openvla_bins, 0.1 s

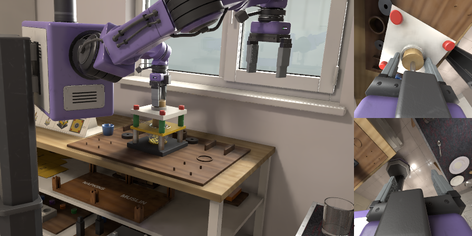R 231 -124 934, -4 97 24, 54 23 -81, 94. L -75 -68 1507, -3 97 24, -34 21 -92, 68. Base. Camera 515, 4 -97 -24

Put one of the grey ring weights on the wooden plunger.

128 128 128 128 128 128 255 128 126 128 128 128 128 185 128 128 128
